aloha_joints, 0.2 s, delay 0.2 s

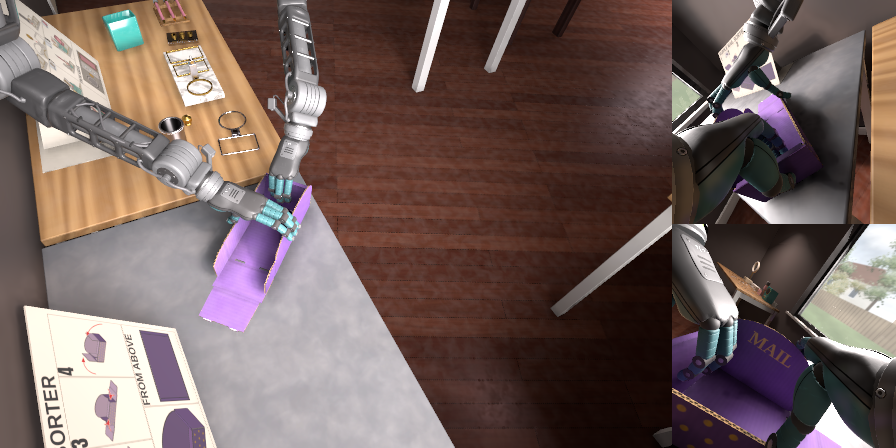R joints -3 19 -41 90 9 -18 4, 424 -13 837, 27 22 -94, 73 58 34, 96, tips 15 -37 105, 21 130 107, 4 130 108, -13 131 105. L joints -22 12 -20 100 -150 42 137, 318 86 803, 3 -4 -100, -64 77 -5, 26, tips 15 -30 123, 21 -70 125, 4 -72 124, -13 -72 121. Torso joints 545. Base. Camera 924 -209 1607, -46 36 -81, 53 84 7
[-0.381, 0.212, -0.348, 1.747, -2.621, 0.741, 2.398, 0.27, 0.015, -0.030, 0.123, 0.021, -0.070, 0.125, 0.004, -0.072, 0.124, -0.013, -0.072, 0.121, -0.059, 0.332, -0.713, 1.570, 0.163, -0.314, 0.065, 1.00, 0.015, -0.037, 0.105, 0.021, 0.130, 0.107, 0.004, 0.130, 0.108, -0.013, 0.131, 0.105, 0.545, 0.000, 0.000, 0.000]

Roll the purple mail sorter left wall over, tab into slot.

[-0.379, 0.216, -0.346, 1.743, -2.614, 0.738, 2.393, 0.07, 0.016, -0.038, 0.121, 0.021, -0.062, 0.123, 0.004, -0.069, 0.124, -0.013, -0.070, 0.121, -0.060, 0.332, -0.714, 1.565, 0.163, -0.304, 0.064, 1.00, 0.015, -0.036, 0.106, 0.021, 0.129, 0.109, 0.004, 0.130, 0.108, -0.013, 0.131, 0.104, 0.545, 0.000, 0.000, 0.000]
